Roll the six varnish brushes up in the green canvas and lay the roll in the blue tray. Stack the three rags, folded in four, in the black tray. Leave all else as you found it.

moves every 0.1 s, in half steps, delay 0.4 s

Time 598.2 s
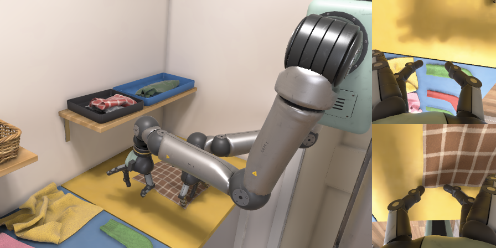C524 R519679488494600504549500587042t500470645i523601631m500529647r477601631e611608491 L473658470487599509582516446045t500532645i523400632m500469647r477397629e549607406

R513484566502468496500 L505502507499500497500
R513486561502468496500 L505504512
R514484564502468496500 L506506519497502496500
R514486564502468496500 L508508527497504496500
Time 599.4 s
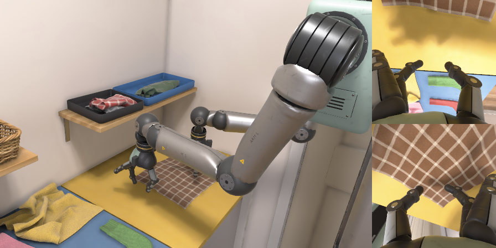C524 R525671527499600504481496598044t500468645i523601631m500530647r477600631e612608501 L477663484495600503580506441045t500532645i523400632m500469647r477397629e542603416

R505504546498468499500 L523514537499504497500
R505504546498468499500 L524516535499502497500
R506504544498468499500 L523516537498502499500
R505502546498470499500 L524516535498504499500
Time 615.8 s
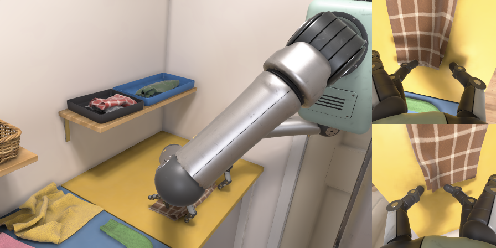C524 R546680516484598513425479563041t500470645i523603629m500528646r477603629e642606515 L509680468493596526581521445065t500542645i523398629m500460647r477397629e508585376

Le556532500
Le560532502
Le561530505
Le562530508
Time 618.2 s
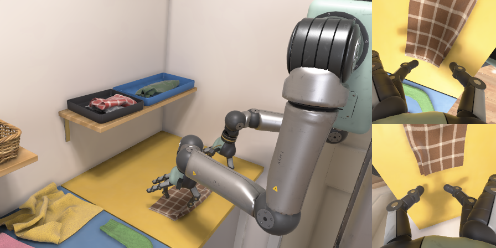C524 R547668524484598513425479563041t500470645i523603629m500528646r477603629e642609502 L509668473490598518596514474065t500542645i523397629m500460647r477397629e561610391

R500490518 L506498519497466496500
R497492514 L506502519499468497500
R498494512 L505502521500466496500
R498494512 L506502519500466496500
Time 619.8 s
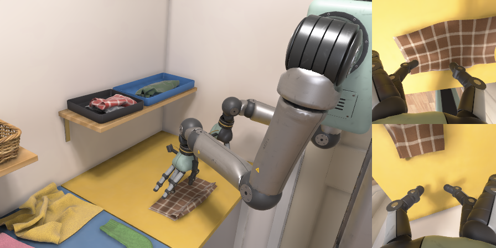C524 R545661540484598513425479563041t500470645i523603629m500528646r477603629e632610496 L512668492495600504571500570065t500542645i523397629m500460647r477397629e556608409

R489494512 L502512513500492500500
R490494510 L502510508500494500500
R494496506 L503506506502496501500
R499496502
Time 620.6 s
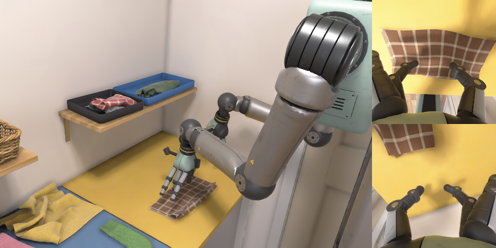C524 R541659546484598513425479563041t500470645i523603629m500528646r477603629e626610498 L513672498496600504555499584065t500542645i523397629m500460647r477397629e554607414

hold
hold
R499498497 L499498497
hold
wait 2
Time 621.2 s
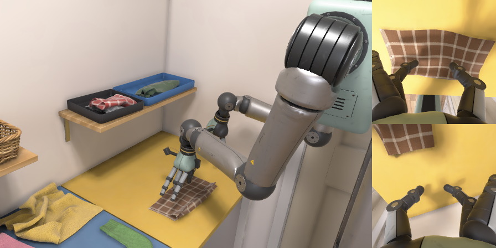C524 R541659546484598513425479563041t500470645i523603629m500528646r477603629e626610498 L513672498496600504555499584065t500542645i523397629m500460647r477397629e554607414

L503504499
L504512500
L506520501500498500500
L508526502
L508528502500498500500
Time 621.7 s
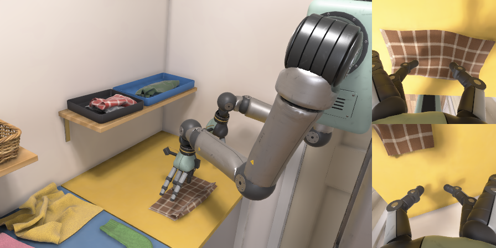C524 R541659546484598513425479563041t500470645i523603629m500528646r477603629e626610499 L513673498496600504555499584065t500542645i523397629m500460647r477397629e554607414

L504526500
L503522499
L503518499
L501512498
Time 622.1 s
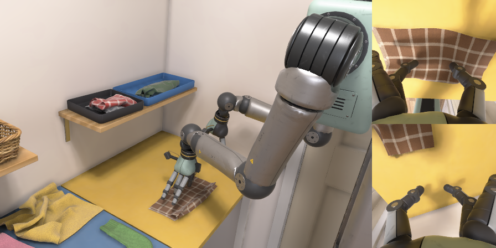C524 R541659546484598513425479563041t500470645i523603629m500528646r477603629e626610499 L515679499496600503553499584065t500542645i523397629m500460647r477397629e554606415

L501506498
L501506498m500501500
hold
hold
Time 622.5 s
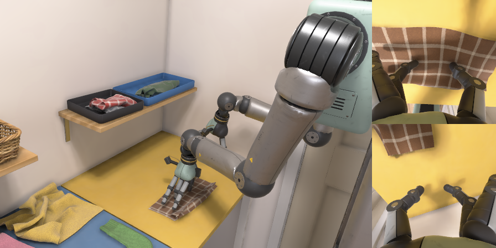C524 R541659546484598513425479563041t500470645i523603629m500528646r477603629e626610499 L515682499496600503553499585065t500542645i523397629m500459646r477397629e554606416

Lt500498500m500502501
Lt500495500m500505501
hold
Lt500495500
Lt500495500m500505501
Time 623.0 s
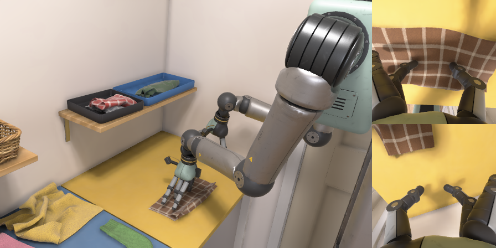C524 R541659546484598513425479563041t500470645i523603629m500528646r477603629e626610499 L515683499496600503553500585065t500542645i523397629m500459646r477397629e553606416

Lt500495500
Lt500495500
Lt500495500m500505500
Lt500495500
Lt500495500
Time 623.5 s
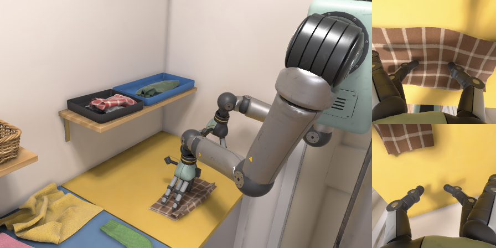C524 R541659546484598513425479563041t500470645i523603629m500528646r477603629e626610499 L515683499495600503553500585059t500537645i523397629m500460646r477397629e553606416

Lt500495500m500505501
Lt500495500
Lt500494500
Lt500494500m500505500
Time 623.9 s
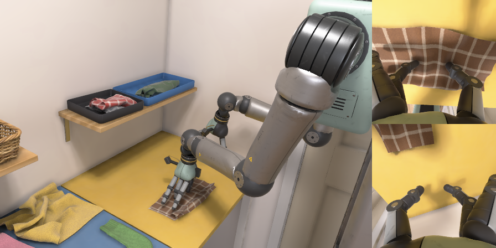C524 R541659546484598513425479563041t500470645i523603629m500528646r477603629e626610499 L515683499495600503553500585053t500533645i523397629m500462646r477397629e553606416

Lt500494500
Lt500494500m500505500
Lt500494500m500505500
L503506495t500494500
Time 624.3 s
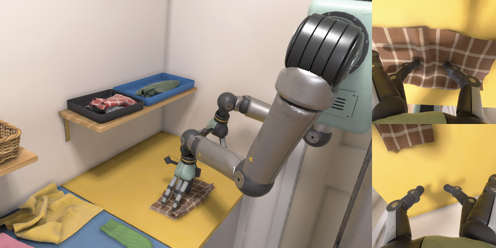C524 R541659546484598513425479563041t500470645i523603629m500528646r477603629e626610499 L515682499495600503553500585048t500528645i523397629m500463647r477397629e553606416

Lt500494499m500505500
Lt500494500
Lt500495500m500504501
Lt500495500m500504500
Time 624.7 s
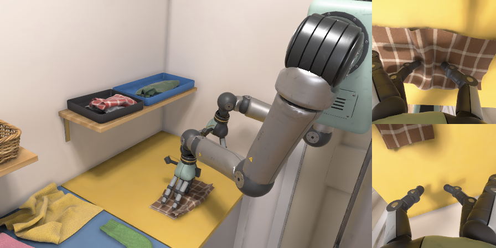C524 R541659546484598513425479563041t500470645i523603629m500528646r477603629e626610499 L515682499496600503553499585039t500523645i523397629m500466646r477397629e553606416

Lt500495500m500504500
Lt500495500m500505500
Lt500495500
Lt500495500m500504501
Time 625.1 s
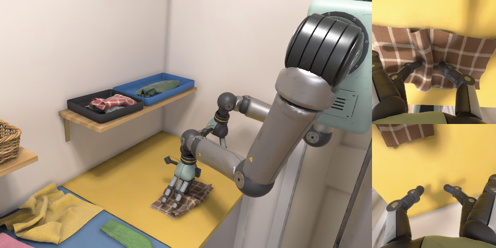C524 R541659546484598513425479563041t500470645i523603629m500528646r477603629e626610499 L515682499496600504553499585032t500517645i523397629m500468646r477397629e554606416

Lt500495500m500504501
Lt500495500m500504500
Lt500495500m500505500
Lt500494500m500505500
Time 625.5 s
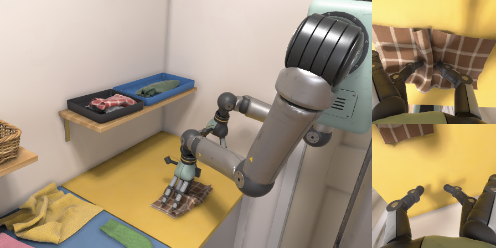C524 R541659546484598513425479563041t500470645i523603629m500528646r477603629e626610499 L515682499496600504553499585024t500513645i523397629m500471646r477397629e554606416

Lm500505500
Lm500505500
Lt500500499m500505500
Lm500505500
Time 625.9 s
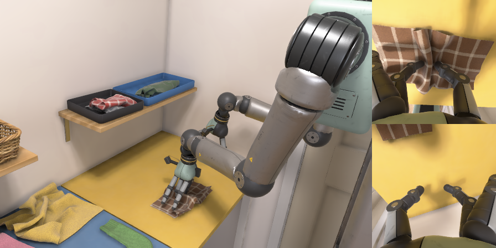C524 R541659546484598513425479563041t500470645i523603629m500528646r477603629e626610499 L515682499496600504553499584017t500508645i523397629m500473646r477397629e554606416

Lm500505500
Lt500501500m500505500
hold
Lm500504500
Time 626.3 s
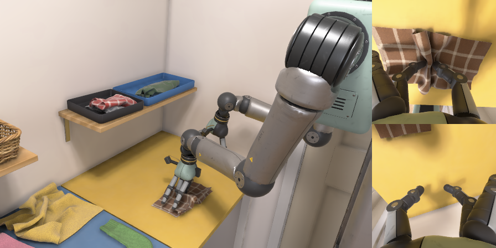C524 R541659546484598513425479563041t500470645i523603629m500528646r477603629e626610499 L515682499496600504553499584010t500505645i523397629m500477646r477397629e554606416

Lm500504500
Lm500504500
Lm500505500
Lt500496498i500501501m500506498r500501501
Lt500489495i500505504m500518493r500505504
Lt500481490i500506505m500528486r500506505
Lt500481489i500506505m500529485r500506505
Lt500482490i500506505m500528486r500506505
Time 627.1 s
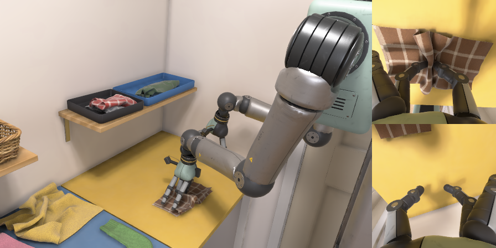C524 R541659546484598513425479563041t500470645i523603629m500528646r477603629e626610499 L515683499496600504553499585007t500507645i523397629m500482646r477397629e554606416

Li500506505r500506505
Li500507505r500507505
Li500507504r500507505
Li500507504r500504503
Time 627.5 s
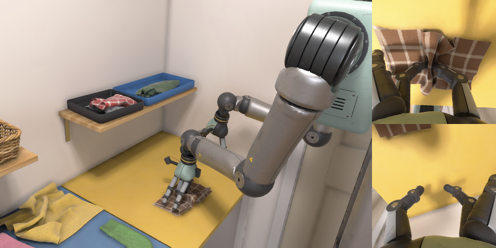C524 R541659546484598513425479563041t500470645i523603629m500528646r477603629e626610499 L515683499496600504553499585002t500504643i523404634m500485645r477404634e554606416

Li500507504r500504503
Li500507504r500502501
Li500507504r500501500
Lr500499499
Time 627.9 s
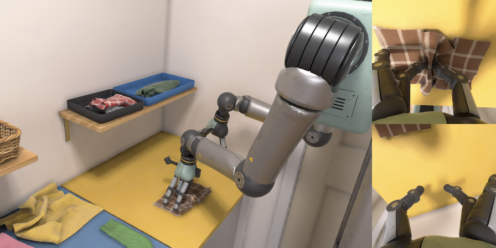C524 R541659546484598513425479563041t500470645i523603629m500528646r477603629e626610499 L515683499496600504553499585002t500504643i523412640m500485645r477411640e554606416

Li500504502
hold
hold
hold
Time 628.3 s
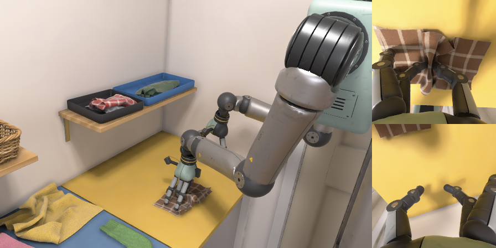C524 R541659546484598513425479563041t500470645i523603629m500528646r477603629e626610499 L515683499496600504553499585002t500504643i523419644m500485645r477416643e554606416

Li500501500
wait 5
L503500495
L503496495
L502488496
L501480498
L499470497502500501500
L498464495
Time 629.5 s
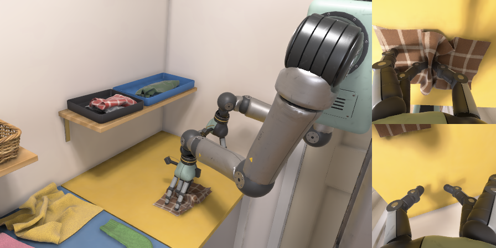C524 R541659546484598513425479563041t500470645i523603629m500528646r477603629e626610499 L515683499496600504553499585002t500504643i523422645m500485645r477416643e554606416

L497456494503500504500
L497452494502502505500
L497448494502502505500
L495448493504502505500
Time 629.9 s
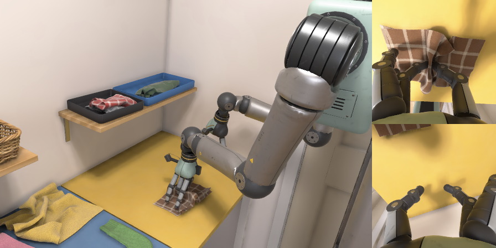C524 R541659546484598513425479563041t500470645i523603629m500528646r477603629e626610498 L515678499496600504553499584002t500504643i523422645m500485645r477416643e554607414

L493448492504502505500
L490448490503504506500
L488450489503506506500
L487450486503508506500
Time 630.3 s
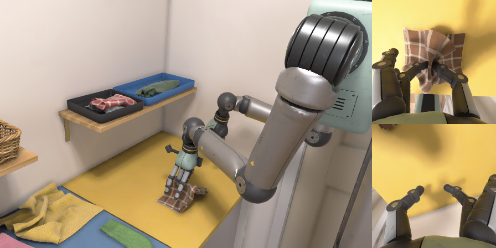C524 R541659546484598513425479563041t500470645i523603629m500528646r477603629e626610498 L514668498492600506554499584002t500504643i523422645m500485645r477416643e554607411

L485450485505510507500
L485454485504510509500
L484456483504510509500
L483456484507512508500e510502490
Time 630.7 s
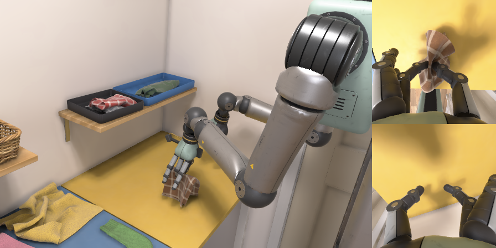C524 R541659546484598513425479563041t500470645i523603629m500528646r477603629e626610498 L511656496488599510557499582002t500504643i523422645m500485645r477416643e553608407

L485460485508514506500
L486466488505514507500
L490476490503510506500
L492484494503506504500
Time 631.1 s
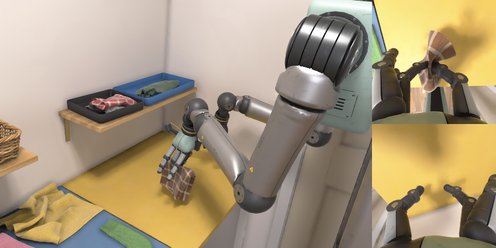C524 R541659546484598513425479563041t500470645i523603629m500528646r477603629e626610499 L507646493482597515564500577002t500504643i523422645m500485645r477416643e553608403

L497492496
hold
hold
hold
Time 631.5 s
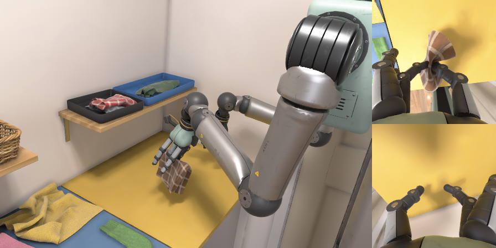C524 R541659546484598513425479563041t500470645i523603629m500528646r477603629e626610499 L504640491479596520570500571002t500504643i523422645m500485645r477416643e555609401

hold
hold
hold
hold
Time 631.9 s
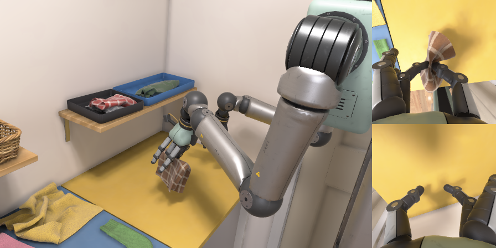C524 R541659546484598513425479563041t500470645i523603629m500528646r477603629e626610499 L504639491479596520571500571002t500504643i523422645m500485645r477416643e555609401

L501498498
hold
hold
hold
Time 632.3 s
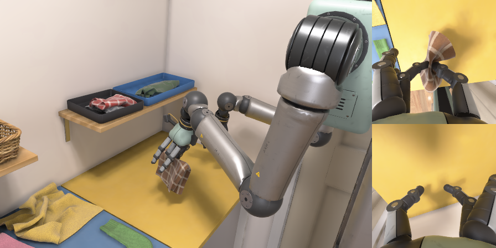C524 R541659546484598513425479563041t500470645i523603629m500528646r477603629e626610499 L504639491479596520571500571002t500504643i523422645m500485645r477416643e555609401

L499492497501504503500
L495484497499508506500
L489472494498516512500
L485460494497522519500
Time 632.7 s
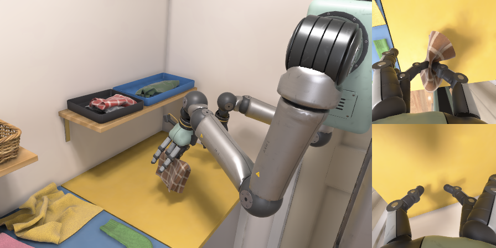C524 R541659546484598513425479563041t500470645i523603629m500528646r477603629e626610499 L504639491479596520571500571002t500504643i523422645m500485645r477416643e555609401

L481454492496524520500
L481452492496526520500
L481450492495526522500
L481448492495526522500
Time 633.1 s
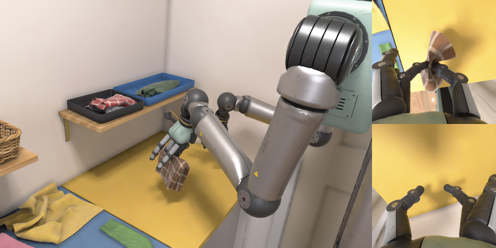C524 R541659546484598513425479563041t500470645i523603629m500528646r477603629e626610499 L502634490474594521577506564001t500504643i523422645m500485645r477416643e551608399

L481448492495526522500
L482446495495526522500
L482442495493526521500
L484438496492526523500
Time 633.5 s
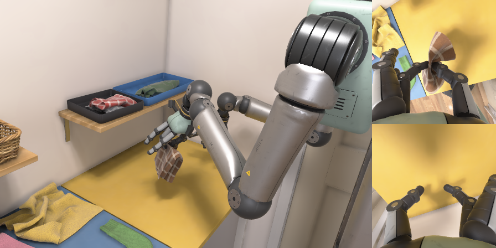C524 R541659546484598513425479563041t500470645i523603629m500528646r477603629e626610499 L498624489464590524585522548001t500504643i523422645m500485645r477416643e545607397

L485436499492526523500
L486436497492526523500e492496519
L486436497491526522500e498498521
L485436499491526522500
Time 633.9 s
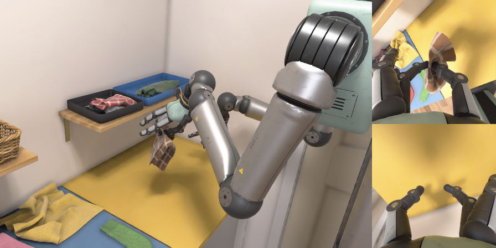C524 R541659546484598513425479563041t500470645i523603629m500528646r477603629e626610499 L494614488456585528588536531001t500504643i523422645m500485645r477416643e542606397

L484436501491524520500
L481434501491524520500
L479432505491522520500
L476430507490520519500
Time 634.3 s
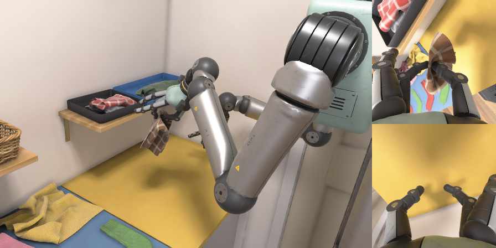C524 R541659546484598513425479563041t500470645i523603629m500528646r477603629e626610499 L489598488446578533584554508001t500504643i523422645m500485645r477416643e539605401

L475428509491518518500
L476428512491516518500
L475430514491516518500
L472430515491516518500
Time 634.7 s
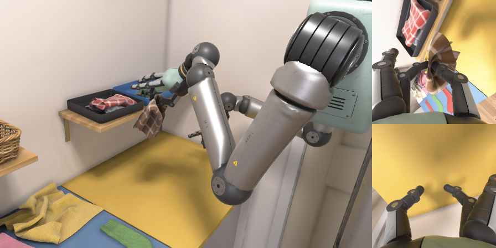C524 R541659546484598513425479563041t500470645i523603629m500528646r477603629e626610499 L484583489441572538574566490001t500504643i523422645m500485645r477416643e537603409

L468438517492514516500
L465450522493510514500
L459462530496508512500
L456470536498506508500
